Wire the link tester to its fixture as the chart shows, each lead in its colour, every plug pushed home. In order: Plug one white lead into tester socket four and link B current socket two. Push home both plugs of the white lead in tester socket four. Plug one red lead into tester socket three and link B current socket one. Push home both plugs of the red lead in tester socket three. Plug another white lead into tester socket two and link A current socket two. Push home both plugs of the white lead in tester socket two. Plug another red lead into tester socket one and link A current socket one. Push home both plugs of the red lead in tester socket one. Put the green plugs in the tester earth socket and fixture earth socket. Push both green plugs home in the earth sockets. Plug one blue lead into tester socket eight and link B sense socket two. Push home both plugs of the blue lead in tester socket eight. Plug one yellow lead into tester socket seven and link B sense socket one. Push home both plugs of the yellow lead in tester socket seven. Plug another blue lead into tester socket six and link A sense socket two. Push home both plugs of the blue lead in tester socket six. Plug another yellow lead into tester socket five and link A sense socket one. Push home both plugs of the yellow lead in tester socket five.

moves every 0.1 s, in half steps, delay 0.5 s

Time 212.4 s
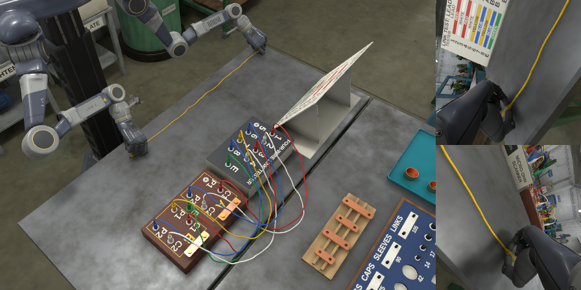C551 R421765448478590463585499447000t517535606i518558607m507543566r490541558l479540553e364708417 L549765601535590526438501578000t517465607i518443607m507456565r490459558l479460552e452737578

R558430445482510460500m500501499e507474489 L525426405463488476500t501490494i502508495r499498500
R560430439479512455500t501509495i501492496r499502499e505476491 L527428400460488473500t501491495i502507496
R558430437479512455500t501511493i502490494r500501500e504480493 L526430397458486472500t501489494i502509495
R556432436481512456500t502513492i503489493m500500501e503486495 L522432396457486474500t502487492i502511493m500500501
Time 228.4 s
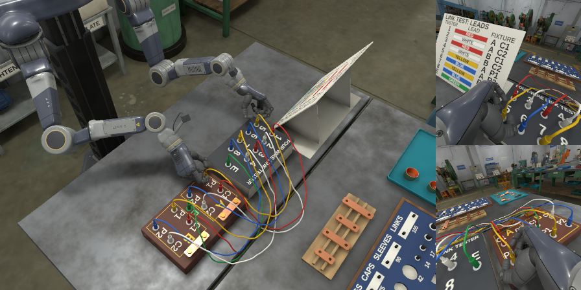C551 R489743412572570504507500400016t517526606i517569608m506544577r490540566l479539559e371716424 L535737467506570429400500492015t517474606i517431608m506456576r490460566l479461560e443738534

R455442498500504500500i499510507e477482484 L494442546500494500500
R440440499500510500500i500505504e475488487 L490440561500488500500t499506505
R428442499500514500500e471494492 L487442571500484500500t499503502i500499501
R423448500500516500500e471494494 L486448575500482500500t500501501
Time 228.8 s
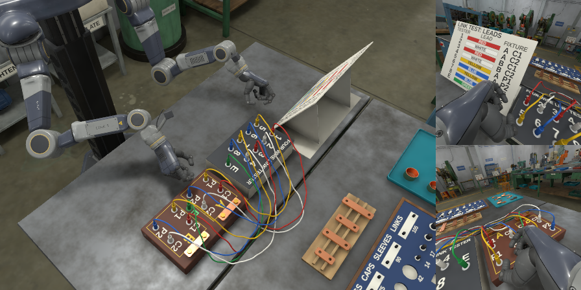C551 R475734411572569504507500400023t516521608i516574609m506544575r490540566l479539559e361716422 L537727481506570428400500492023t516479607i516426609m506456574r490460566l479461560e446737535

R423452500500518500500t501500500e472496497 L488454577500482500500t501500500
R424458498500518500500e472496497 L488458575500482500500
R430464498500514500500 L490464568500484500500
R440470499500512500500 L489470557500486500500
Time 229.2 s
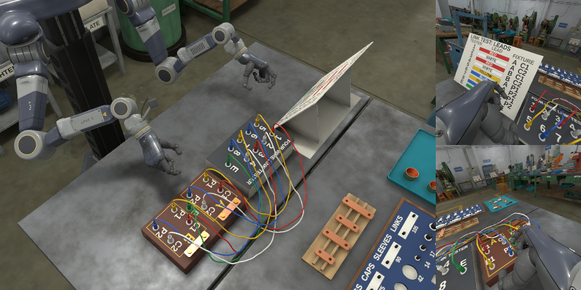C551 R463721410572569500500500400040t514509615i515584616m506544575r490540566l479539559e355713419 L536715494512569429401500484039t514491615i515416616m506456574r490460566l479461560e449736535

R454478500501510502500 L492478545500490500500
R468486502501508502500 L496486532500494500500
R484492500500504500500 L498492516
hold
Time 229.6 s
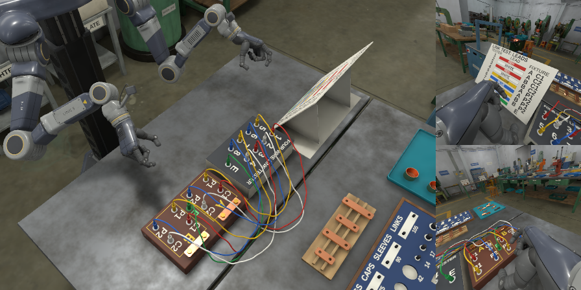C551 R448712410572569492489500401040t515509615i515584616m506544575r490540566l479539559e348713418 L534706508520569431404501472040t515490615i515415616m506456574r490460566l479461560e453735535

L498500501
R499500502 L498500501
hold
L498498501500498500500
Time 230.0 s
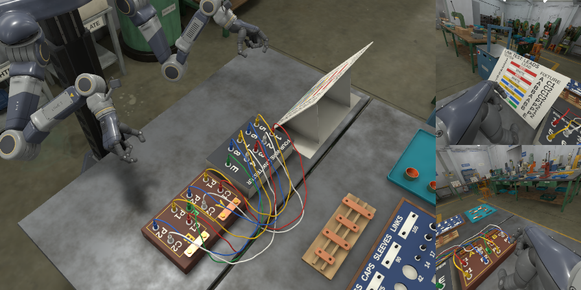C551 R439708409571570487482500402040t515509615i515584616m506544575r490540566l479539559e345713418 L533702517525569432406501466040t515490615i515415616m506456574r490460566l479461560e455734536

R499500504
hold
R499500502
hold
hold
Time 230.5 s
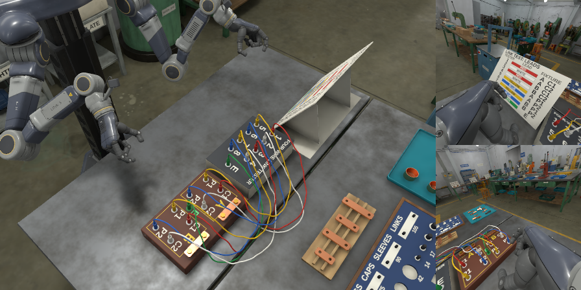C551 R439708409571570487482500402040t515509615i515584616m506544575r490540566l479539559e345713418 L533702517525569433406501465040t515490615i515415616m506456574r490460566l479461560e455734536

hold
hold
hold
hold
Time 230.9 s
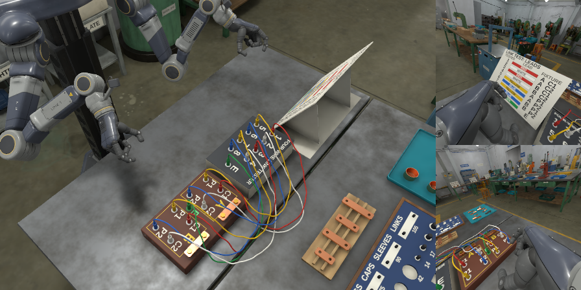C551 R439708409571570487482500402040t515509615i515584616m506544575r490540566l479539559e345713418 L533702517526569433406501465040t515490615i515415616m506456574r490460566l479461560e455734536

hold
hold
hold
hold
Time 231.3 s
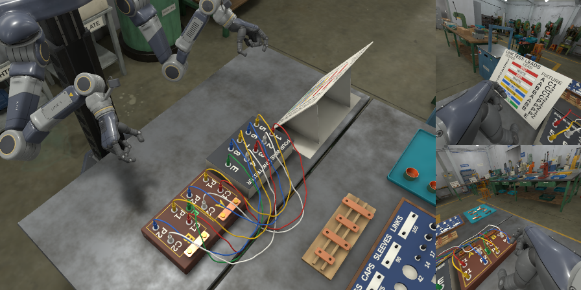C551 R439708409571570487482500402040t515509615i515584616m506544575r490540566l479539559e345713418 L533702517525569433406501465040t515490615i515415616m506456574r490460566l479461560e455734536

hold
hold
hold
hold
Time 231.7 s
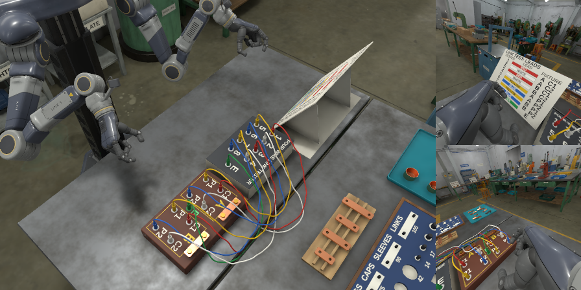C551 R439708409571570487482500402040t515509615i515584616m506544575r490540566l479539559e345713418 L533702517525569433406501465040t515490615i515415616m506456574r490460566l479461560e455734536

done
